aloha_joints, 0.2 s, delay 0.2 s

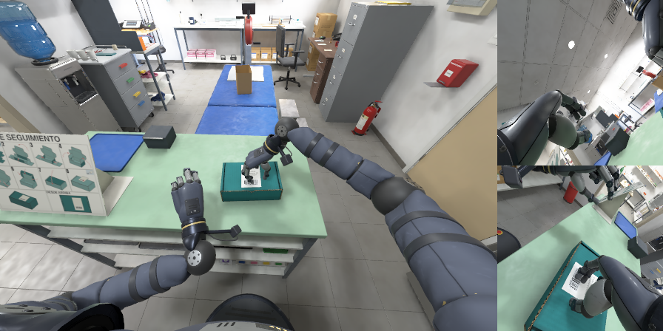R joints 67 17 -69 76 87 -75 -46, 543 9 94, 2 -12 -99, -13 98 -12, 36, tips 15 21 124, 24 72 125, 6 72 125, -10 40 66, -21 39 60. L joints 5 36 -56 132 -81 -88 63, 440 218 185, 77 53 -35, -43 3 -90, 26, tips 15 -26 125, 23 -66 126, 6 -67 125, -10 -40 66, -21 -39 60. Torso joints 748. Base. Head 5 47. Camera 130 7 599, 68 6 -73, 9 -100 0
[0.087, 0.636, -0.978, 2.307, -1.413, -1.528, 1.101, 0.27, 0.015, -0.026, 0.125, 0.023, -0.066, 0.126, 0.006, -0.067, 0.125, -0.010, -0.040, 0.066, -0.021, -0.039, 0.060, 1.176, 0.304, -1.212, 1.327, 1.516, -1.314, -0.795, 0.37, 0.015, 0.021, 0.124, 0.024, 0.072, 0.125, 0.006, 0.072, 0.125, -0.010, 0.040, 0.066, -0.021, 0.039, 0.060, 0.748, 0.000, 0.000, 0.000, 0.088, 0.814]

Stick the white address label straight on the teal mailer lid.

[0.086, 0.636, -0.978, 2.307, -1.413, -1.528, 1.102, 0.27, 0.015, -0.026, 0.125, 0.023, -0.066, 0.126, 0.006, -0.067, 0.125, -0.010, -0.040, 0.066, -0.021, -0.039, 0.060, 1.151, 0.319, -1.218, 1.359, 1.502, -1.299, -0.784, 0.37, 0.015, 0.022, 0.125, 0.023, 0.073, 0.126, 0.006, 0.072, 0.125, -0.010, 0.040, 0.066, -0.021, 0.039, 0.060, 0.748, 0.000, 0.000, 0.000, 0.088, 0.814]
